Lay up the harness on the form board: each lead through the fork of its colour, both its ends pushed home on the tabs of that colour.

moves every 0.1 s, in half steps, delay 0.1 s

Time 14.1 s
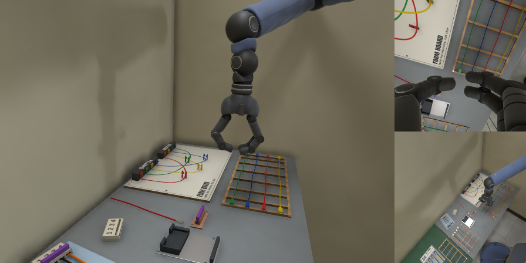C516 R531576449500600500600500495016t500480659i515518661m485518661e602446518

hold
R502500499
R502512496
R502528496502498499500e496520500
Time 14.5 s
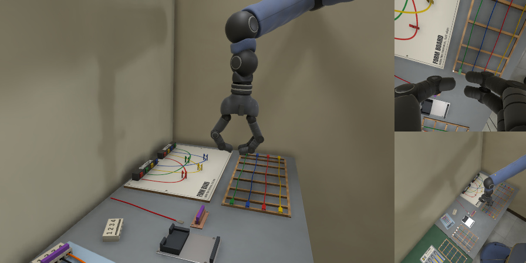C516 R530576449500600500600500495016t500480659i515518661m485518661e601446518

R502552496502494499500
R503576493500492500500
R502590492500492500500
R505600492501492502500
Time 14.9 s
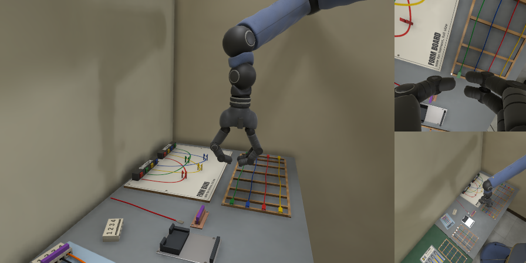C516 R531587448501600500600499498016t500480659i515518661m485518661e596450517

R505596492501494502500
R504588495499494503500e469532488
R502566496499496503500e485528495
R503544498e500534496
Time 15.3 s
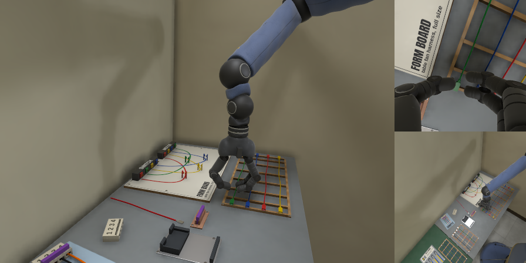C516 R531609447501600500600499503016t500480659i515518661m485518661e587458514

R503520498e509526499
hold
R499500498i500502501
Ri500502502
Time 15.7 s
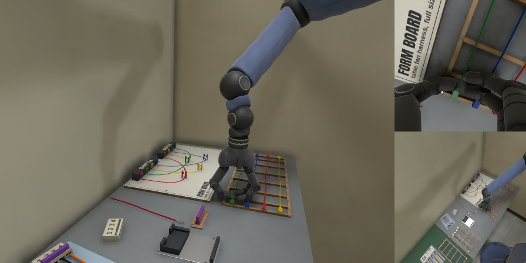C516 R532615447501600500600499504015t500480659i515517659m485518661e587462514

Rt500503500i500498502m500496500
R498500497t500505500i500497502m500494500
Rt500505500
R498500497t500504500i500497501m500494499
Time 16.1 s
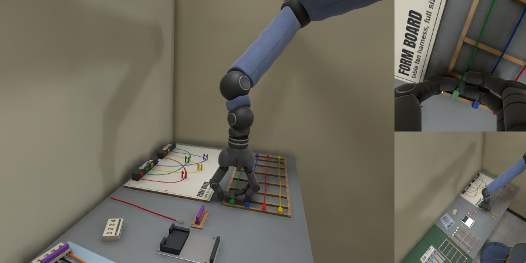C516 R532615447501600500600499504011t500482659i515516659m485516661e587462514

Rt500504500i500497502m500494500
Ri500497502m500494500
Rt500504500i500497502m500495500
Rt500504499i500497501m500494499
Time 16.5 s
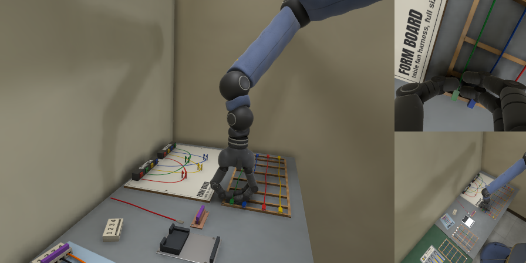C516 R531615447501600500600499504001t500487659i515513659m485509661e586462513

Rt500500499i500496501m500499499
hold
Ri500496501
hold
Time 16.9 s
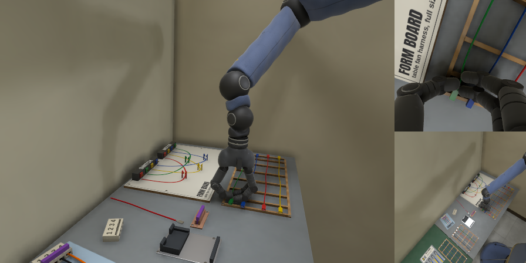C516 R531615447501600500600499504000t500488659i515510659m485508661e586462513

Ri500497501
Ri500497501
R499498498i500497501
R499482498i500497501
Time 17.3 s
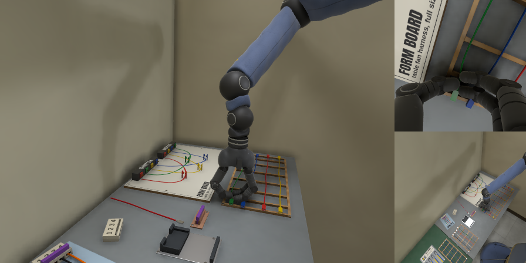C516 R531615447501600500600499504000t500487658i515508659m485508660e586462513

R496464500500502500500i500496501
R475446513500516500500i500501500
R449438528500532500500t500503499i500499499m500497499
R425450546500546500500i500500499
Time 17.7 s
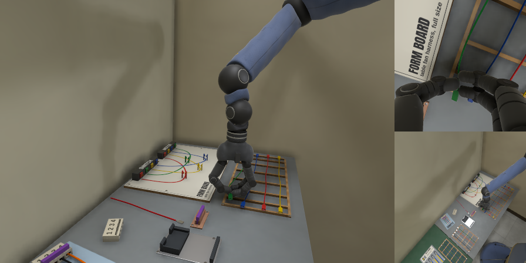C516 R529609448500600500600500499000t500487658i515505660m485508660e589460514

R409466558500556500500e478486495
R402474562500562500500t500503499i500498499m500498499e466488490
R399476561500564500500e463490490
R402482559502562499500
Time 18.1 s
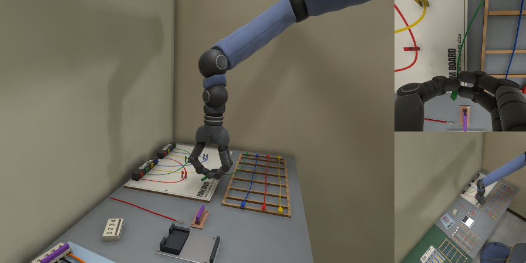C516 R510601460500600500592500460000t500489658i515506660m485506660e585456513

R401486560504564500500m500498499
R400504556506566499500i500498499
R404522554508566498500t500503498i500497499m500497499e413520461
R408536549510564494500
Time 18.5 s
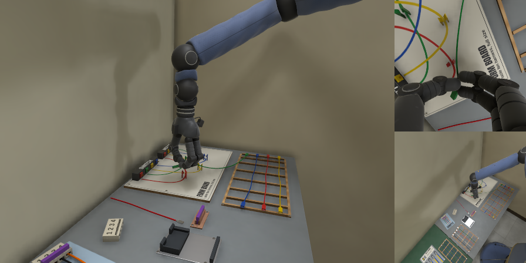C516 R488600473502600501562500422000t500489658i515506660m485506660e573457509

R417542541509556492500t500504498
R446544526507536496500i500497498m500497498
R472540512504518500500
R495522503t500504498m500496498
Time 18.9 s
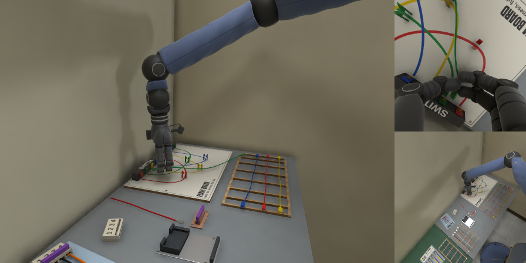C516 R471609482509600504527502404000t500490658i515505659m485505660e555464499

R502504499
hold
hold
hold
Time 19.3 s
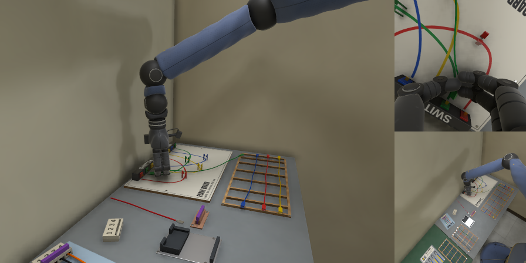C516 R470612482508600505524503403000t500490658i515505659m485505660e553466498

R501498497
hold
hold
hold
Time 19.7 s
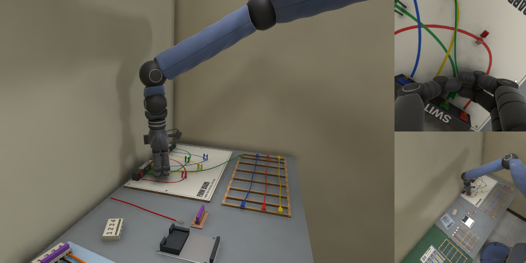C516 R470612482508600505525503403000t500490658i515505659m485505660e553466497

hold
R501496497511502503500
R502496496521506504500
R503496493526506505500
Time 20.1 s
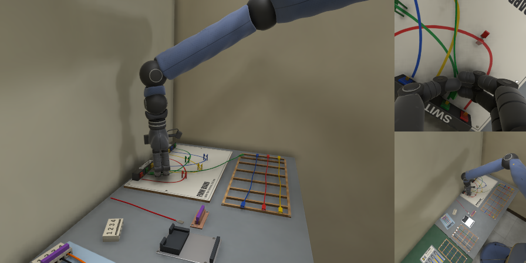C516 R470612482507599508524506403000t500490658i515505659m485505660e553466497

R501496495527506507500
R501498495527506507500e469500479
R501498495526506505500
R500498496526508505500
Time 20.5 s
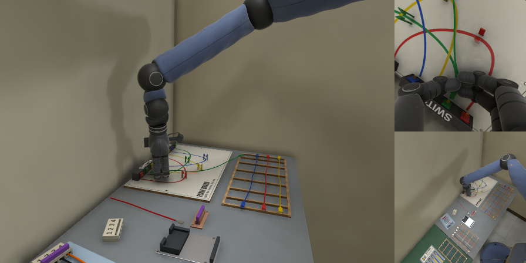C516 R470612482504596527519526405000t500490658i515505659m485505660e549466495

R501498495528508504500
R502498496527506502500
R501498497524506502500i500497499
R502500499517504501500t500502499i500498500m500498499
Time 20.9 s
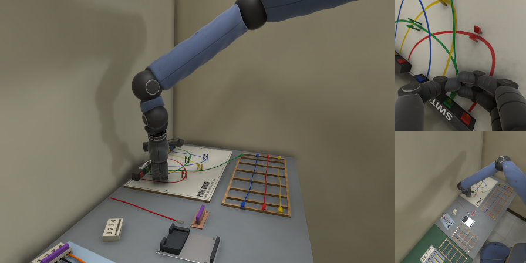C516 R470612482502589545513544411000t500490658i515505659m485505660e541467489

hold
Ri500498499
hold
hold
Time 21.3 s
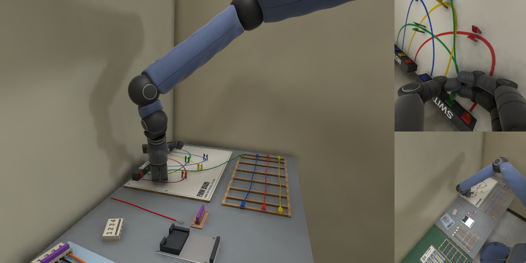C516 R470611482502586551512550414000t500490658i515504660m485505660e538468486

R499504503
R493506504t500504498m500497499
R491506505i500498498m500497498
R490506503t500505497i500497498
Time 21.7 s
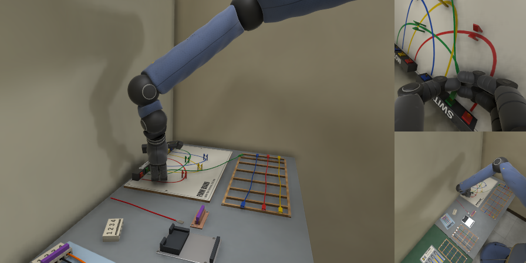C516 R469611482502586551512550414000t500489658i515504660m485504660e538468486

R490506503t500503498i500498499m500498499
R486504504
R484504505503502501500t500504498m500497498
R484506505
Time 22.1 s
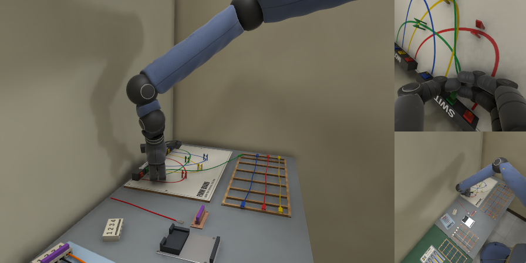C516 R467611483502586550512550414000t500490658i515504660m485505660e537468485

R481504504
R481504504
R502498499500500500500
R502498499
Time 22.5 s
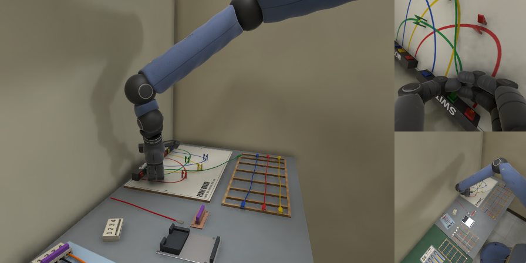C516 R466611483502587550512550414000t500490658i515505660m485505660e537469485

Ri500497498
Rt500504498
hold
hold
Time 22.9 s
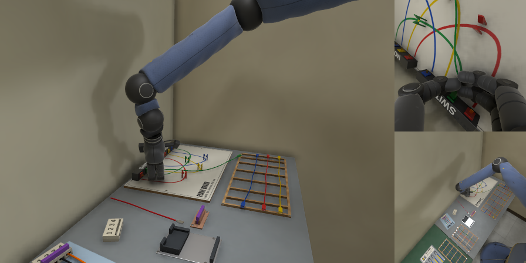C516 R466611483502587549512549414000t500490658i515504660m485505660e538468486

R502498499
R503498498t500502498i500499499m500498498
R505498497t500496499i500506500m500505499
Rt500491500i500512500m500511499
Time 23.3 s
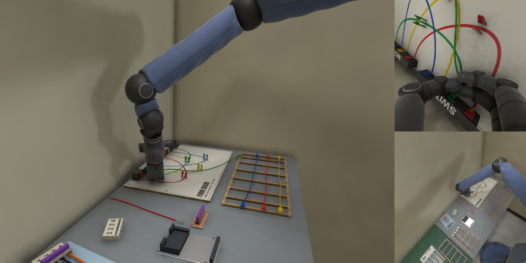C516 R466611483502587550512549414000t500490658i515505660m485505660e538468486

Rt500490501i500514501
Rm500514501
Ri500507501m500513502
Ri500506501m500512503
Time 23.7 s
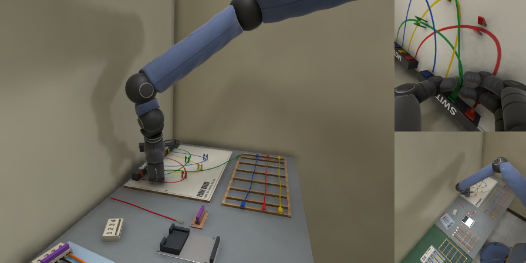C516 R467611483502587550512549414010t500481658i515515659m485512658e538468486

R502500496i500505501m500511503
R502486492m500511504
R503464486m500510504
R513432487500508500500i500499500m500504502
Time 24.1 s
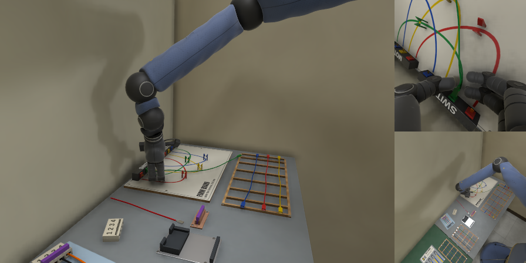C516 R467610483502587549512549414019t500480659i515520660m485521659e538467486

R526412493496520500500i500498500m500496500e516458518
R550432517491536501500m500493499e521442523
R569464540487548501500e527442526
R579486557485556502500i500499500e548468537
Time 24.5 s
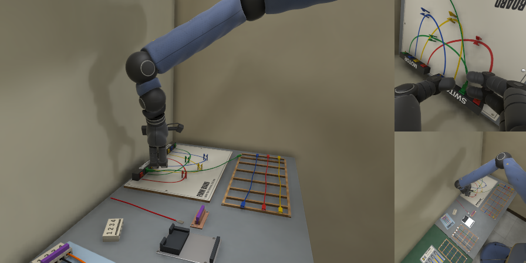C516 R472596482508588546499546411019t500480659i515520660m485522661e542458491

R578496560486558504500e567496546
R582500562487558506500e579510550
R581500561486558508500e587512550
R580498559487556510500e593510549
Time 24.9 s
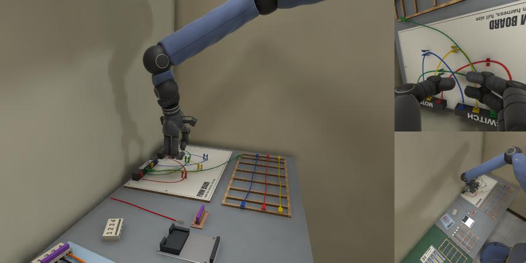C516 R489595495521593531460537416017t500480659i515519660m485519660e556454501

R582498558489556509500e594508544
R580498559490556511500e602506541
R580498559491556512500e607504538
R582502558494556513500
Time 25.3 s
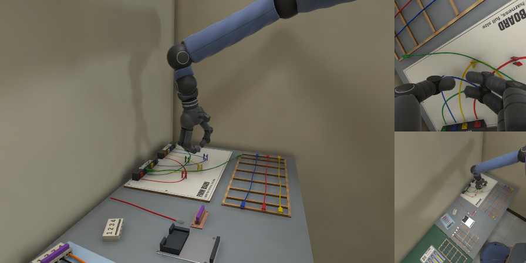C516 R506595509523596514426527438017t500480659i515519660m485519660e579454511

R583500560494556513500
R580498559497554514500
R582498558498554515500
R581500556499554514500
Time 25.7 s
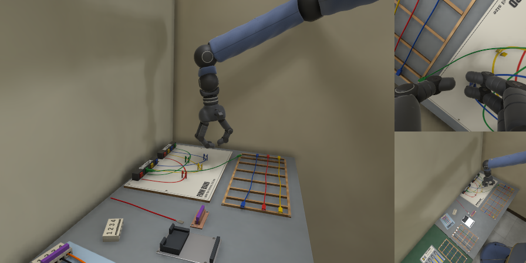C516 R524596522517599502405516474017t500480659i515519660m485519660e604455518

R585500559501556513500
R577500554502554515500
R571500548504548514500
R557498536503536510500
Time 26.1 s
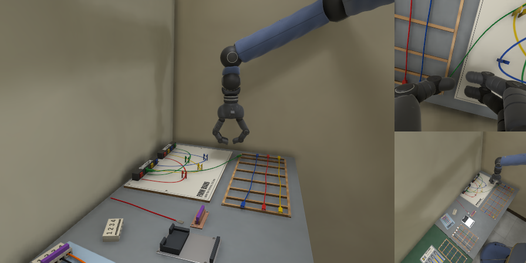C516 R540596535506600499401506514017t500480659i515519660m485519660e629454520

R539498526501526506500
R519498512
R505496501501504502500
hold
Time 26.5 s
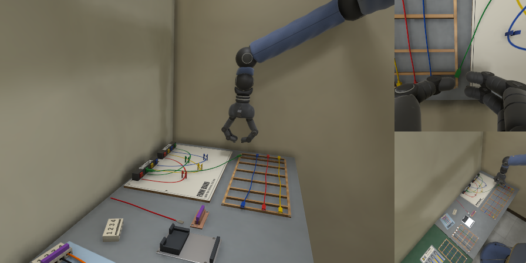C516 R549597541501600499406501534017t500480659i515519660m485519660e640452520

hold
hold
hold
hold
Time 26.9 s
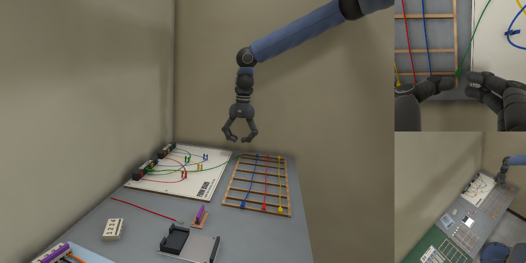C516 R549596541500600500406500535017t500480659i515519660m485519660e640452520

R503496498
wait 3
R499516494500496500500
R497538488500494500500
R495562484500492500500
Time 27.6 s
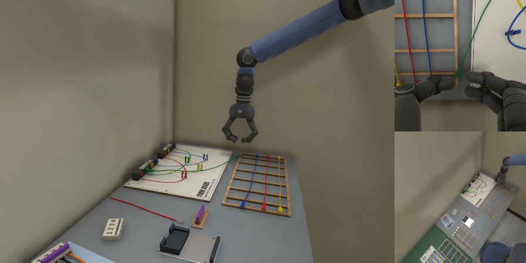C516 R549598541500600500406500534017t500480659i515519660m485519660e639452520

R494574483500492500500
R496566486501494502500
R499546491501496502500
R502520496
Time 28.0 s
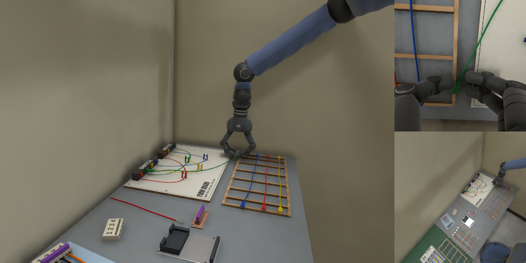C516 R548613538501600499404501528017t500480659i515519660m485519660e630455520

hold
R505504497
R503504498
Rt500503500i500497501m500497501
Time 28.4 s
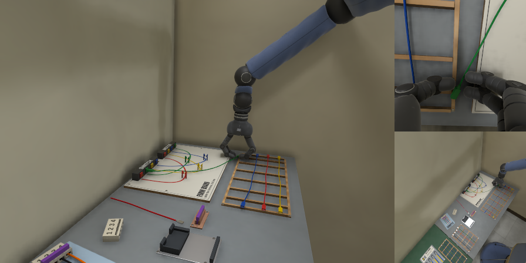C516 R548615538500600500404500528015t500480658i515518659m485517659e629456520

R500504496t500504500i500496501m500496501
R500504493
Rt500503501i500496501m500496501
Rt500503501i500496501m500496501
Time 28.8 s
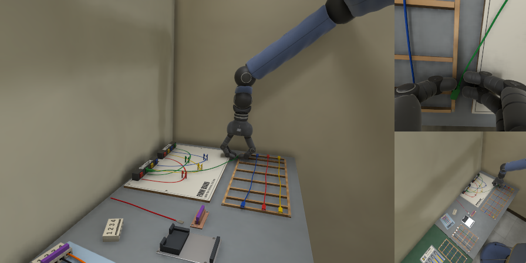C516 R548615537500600500404500528009t500483658i515514660m485514659e629456520

Ri500496500m500496500
R498502497t500503501i500495500m500495500
Rt500503501i500495500m500495500
Rt500498501i500495500m500500501
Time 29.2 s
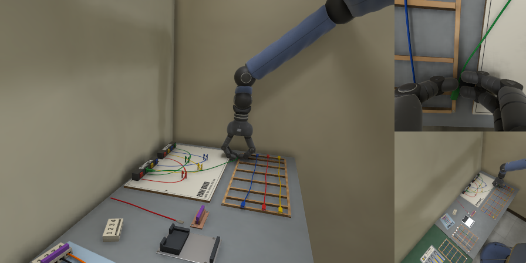C516 R548615537500600500404500528002t500485657i515510660m485510660e629456520

Ri500495500m500501500
Rt500500501i500499499m500499499
Rt500502500i500499498m500498499
Rt500503500i500499498
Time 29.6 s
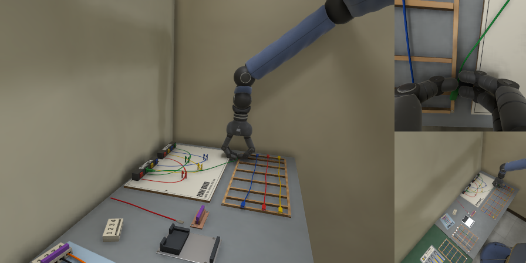C516 R547615537500600500404500528000t500485657i515506661m485508660e629456520

R501500497m500497499
R501484497
R500462496
R490432492500498500500t500502499i500498499
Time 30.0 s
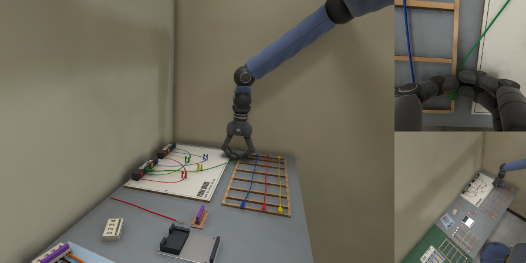C516 R547615537500600500404500528000t500486658i515507660m485508660e629456520

R481408488500496500500
R473394486502494499500t500502499
R466388483502492499500
R462388483499490498500i500498500
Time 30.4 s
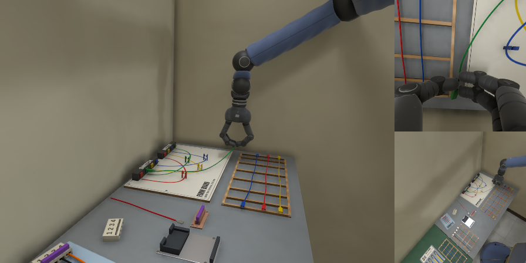C516 R543597535500600500403500525000t500486658i515506659m485506659e636453520

R456392489499482498500t500503499m500498499
R444408504501466497500i500498499
R431424518502448499500t500504499i500497499m500497499
R427448530502438499500t500504498
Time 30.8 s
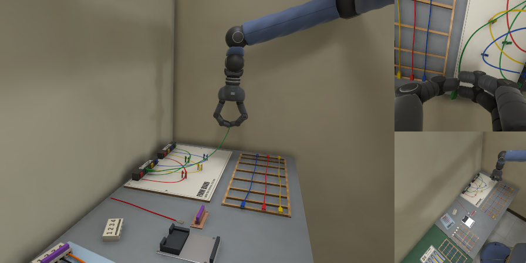C516 R533576534500600500401500510000t500487658i515505660m485506659e635451520

R435472535502434499500m500496498
R434486538502432499500t500504498i500497498
R437492538502434499500
R430496535503434501500
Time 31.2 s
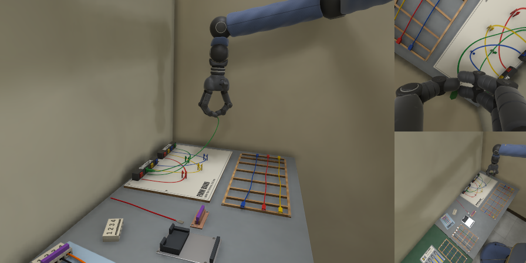C516 R518569542500600500407500463000t500488658i515504659m485506660e621452520

R424498532503434501500e402486489
R418502524503436501500e392484484
R409498523504434502500e384486482
R426498512504452500500
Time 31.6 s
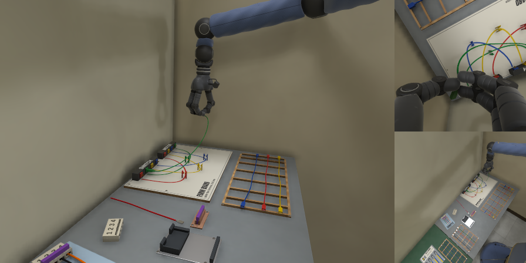C516 R502570548500600499435499424000t500488658i515504659m485506660e602451518

R456502505504470500500
R481498500503484501500
R499498498501496502500i500498499m500496498
Rt500501499i500499500m500497499
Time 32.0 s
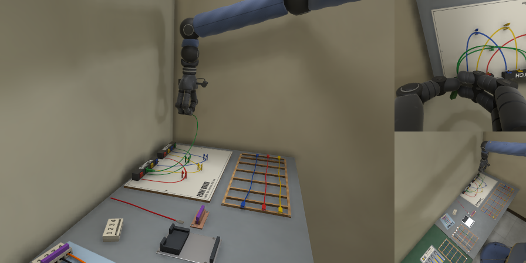C516 R491571551501600500456500410000t500488658i515504659m485506660e589450515

R502496496t500501500m500498499
hold
Rm500498499
hold
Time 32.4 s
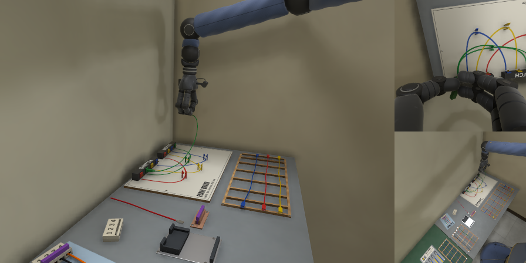C516 R490571551500600500456500410000t500488658i515504660m485506660e589450515

hold
R490500503
R477504509
R472516508
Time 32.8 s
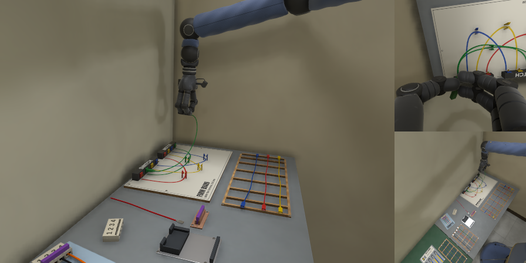C516 R489571551500600500456500410000t500488658i515504660m485506660e588450515

R476528507
R488534507
R502538511
R508538516
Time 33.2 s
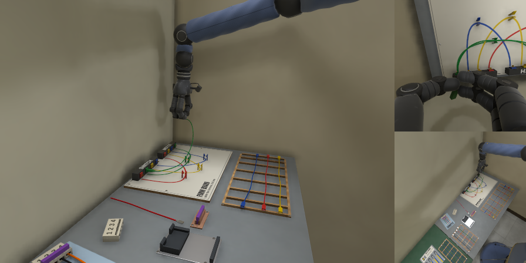C516 R484577553500600500456500410000t500488658i515504660m485506660e580453512

R510540520
R505538520501498502500
R501542518501496502500
R499550517499486503500
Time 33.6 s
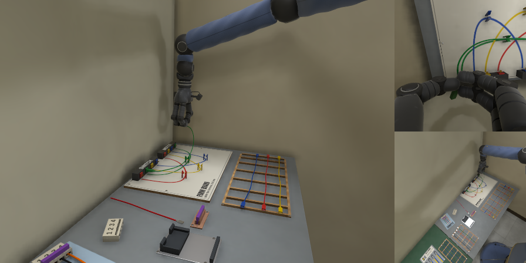C516 R485587558500600500457500410000t500488658i515504660m485506660e577458510

R502554515495476508500
R517550497487466513500e491532494
R531544479479458520500t500502499i500498499m500497499e522526505
R536540471476458522500t500503499e518532506
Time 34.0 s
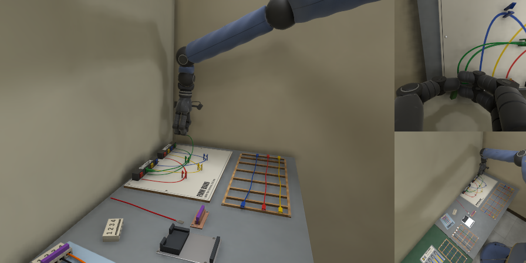C516 R486599560496600494472493404000t500488658i515504660m485506660e574464509

R532542471475462517500t500503498m500496498
R518540480483474510500t500504498i500497499
R504532488i500497498m500495497
R501516495499498503500m500496498
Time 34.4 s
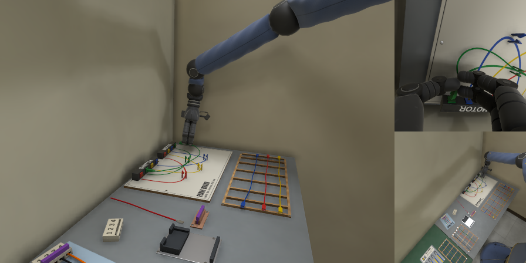C516 R491609555489596476500475403000t500488658i515504660m485506660e576469509

Rt500502499i500499499m500497498
R506494499500500500500i500499500m500497499
hold
hold
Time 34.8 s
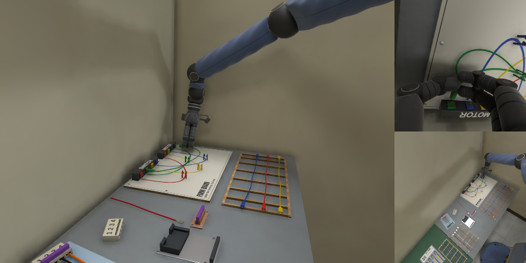C516 R491611555488596475501475403000t500488658i515504659m485506660e576471508

hold
R506500494515504493500
R510502494531508486500
R510506494535510484500
